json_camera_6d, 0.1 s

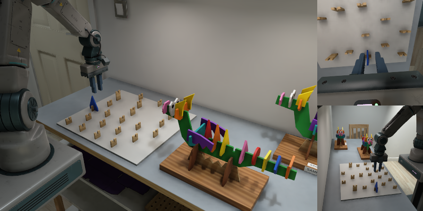R -269 -73 1210, 2 88 47, -60 39 -70, 24. Base. Camera 653, -2 -88 -48
{"arm": {"position": [-0.269, -0.073, 1.210], "rotation": [0.797, 0.271, -0.539, -0.603, 0.387, -0.697], "gripper": 0.024}, "base": [0.000, 0.000, 0.000]}

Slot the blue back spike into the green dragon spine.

{"arm": {"position": [-0.301, -0.070, 1.250], "rotation": [0.803, 0.269, -0.532, -0.596, 0.397, -0.698], "gripper": 0.024}, "base": [0.000, 0.000, 0.000]}
